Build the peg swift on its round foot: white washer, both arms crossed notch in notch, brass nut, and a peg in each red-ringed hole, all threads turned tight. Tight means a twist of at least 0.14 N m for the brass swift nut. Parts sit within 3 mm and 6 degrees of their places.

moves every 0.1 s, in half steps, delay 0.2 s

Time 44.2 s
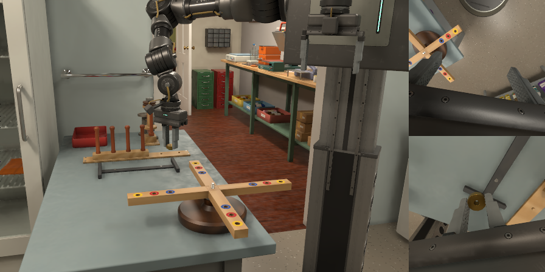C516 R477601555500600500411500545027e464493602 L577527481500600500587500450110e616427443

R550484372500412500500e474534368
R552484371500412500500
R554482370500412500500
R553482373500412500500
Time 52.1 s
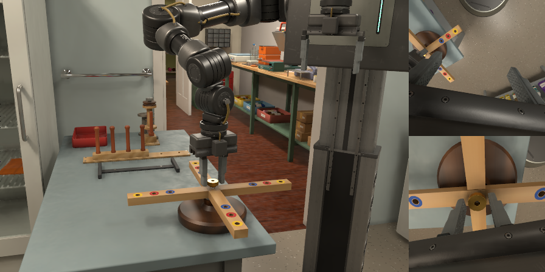C516 R508599476500600500581500558038e473501516 L577527481500600500587500450110e616427443

R500500500500372500500e504476487
R500500500500372500500
R500500500500370500500
R500498500500372500500
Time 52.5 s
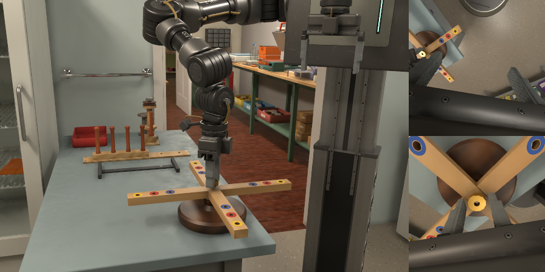C516 R508599477500600500510500600038e474497514 L577527481500600500587500450110e616427443

R500500500500372500500e506476486
R500500500500370500500
R500500500500372500500
R500498500500372500500e504490494
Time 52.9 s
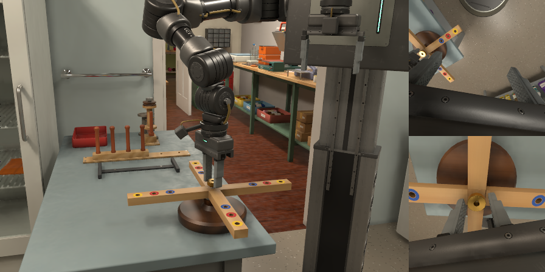C516 R508599477500600500432500573038e475493512 L577528481500600500587500450110e616427443

R501500502500372500500
R501500502500372500500e500498500
R500500500500372500500e497502504
R500500500500372500500
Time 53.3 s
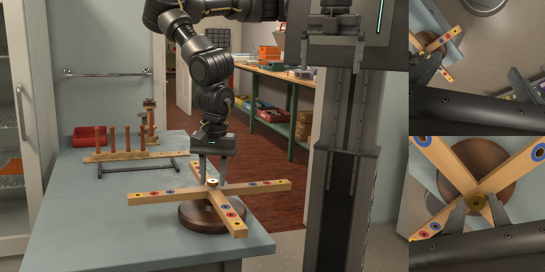C516 R508599477500600500400500497038e475491511 L577527481500600500587500450110e616427443

R500500500500372500500e497502504
R500498500500370500500
R501500502500370500500e499506503
R500500500500372500500e500500500
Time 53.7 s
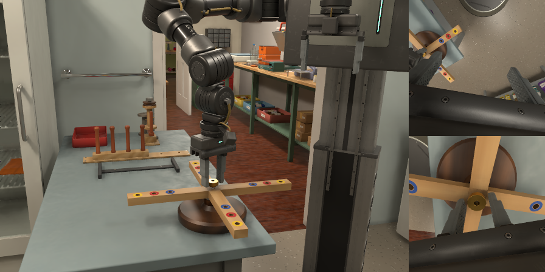C516 R508599477500600500436500424038e475491511 L577527481500600500587500450110e616427443

R500500500500380500462
R499500498500418500500
hold
hold
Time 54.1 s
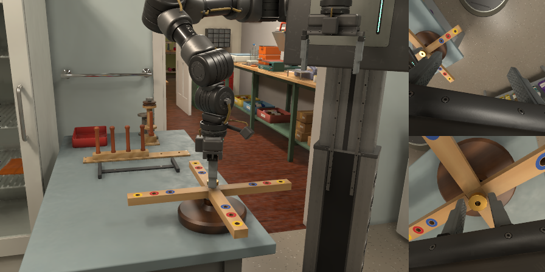C516 R508599477500600499511499401033e475490511 L577527481500600500587500450110e616427443

R501500502500508500500
R501500502500548500500
R501500502500592500500
R501500502500620500500
